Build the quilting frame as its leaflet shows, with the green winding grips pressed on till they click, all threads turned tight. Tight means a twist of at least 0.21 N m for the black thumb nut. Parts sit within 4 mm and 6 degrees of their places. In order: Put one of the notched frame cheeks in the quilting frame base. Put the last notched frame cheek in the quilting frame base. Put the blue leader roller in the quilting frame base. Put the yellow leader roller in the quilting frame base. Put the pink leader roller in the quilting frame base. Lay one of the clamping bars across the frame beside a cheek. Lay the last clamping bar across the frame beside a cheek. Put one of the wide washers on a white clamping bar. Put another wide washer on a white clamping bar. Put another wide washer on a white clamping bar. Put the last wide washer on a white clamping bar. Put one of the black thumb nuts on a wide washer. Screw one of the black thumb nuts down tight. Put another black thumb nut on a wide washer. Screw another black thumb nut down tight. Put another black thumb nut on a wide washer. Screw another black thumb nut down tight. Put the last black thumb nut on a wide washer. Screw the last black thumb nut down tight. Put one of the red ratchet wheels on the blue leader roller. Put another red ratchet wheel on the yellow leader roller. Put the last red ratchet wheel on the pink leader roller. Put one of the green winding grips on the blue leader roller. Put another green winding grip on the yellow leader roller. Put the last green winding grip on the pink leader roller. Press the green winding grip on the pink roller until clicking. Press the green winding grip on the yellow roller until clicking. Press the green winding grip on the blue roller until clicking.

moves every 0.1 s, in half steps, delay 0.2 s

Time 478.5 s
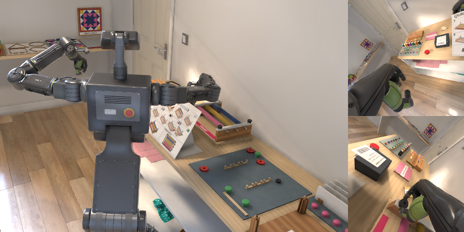C526 R543729779500600500452500588014t516526624i515563626m506545562r490543556l478541551e559673684 L377670723501600500474501403016t517474607i517431608m506456574r490460566l478461560e316658659

hold
R502494500t499512497
R506494503
R506494503
R506494503
hold
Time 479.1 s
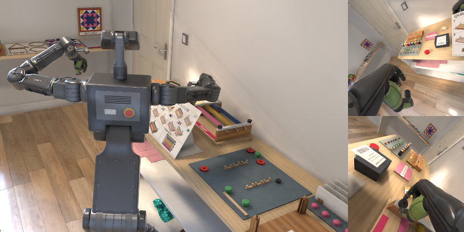C526 R543729779500600500452500588014t516525624i516563626m506545562r490543556l478541551e558673685 L377670722501600500475501403016t517474607i517431608m506456574r490460566l478461560e316658659

hold
R500496498
R493500493t500509498i501492497
R495500493t501506499i501496498m500500501
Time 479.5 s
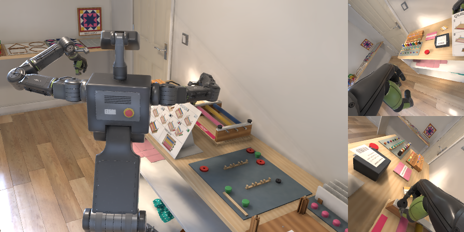C526 R543729780500600500452500588013t514527624i516563626m506545562r490543556l478541551e558673685 L377670722501600500475501403016t517474607i517431608m506456574r490460566l478461560e316658659

Rt501504500i500497499m500500502r500499502l500500501
Rm500499503l501500502
Rt501504499m500499503r500499503l501499502
hold
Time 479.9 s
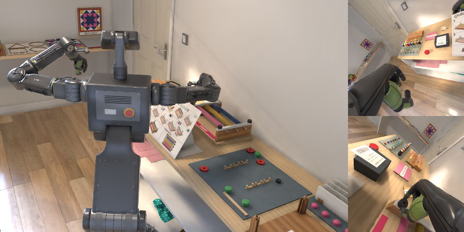C526 R543729779500600500452500588013t514526624i515564625m506545563r490542557l478541551e559673684 L377670722501600500474501403016t517474607i517431608m506456574r490460566l478461560e316658659

R498498498500500502500
Rt500502499i500498499
Rt500496500i500504500m500500502r500500501l500500501
Rt498496500i502505500r500500502l500500502
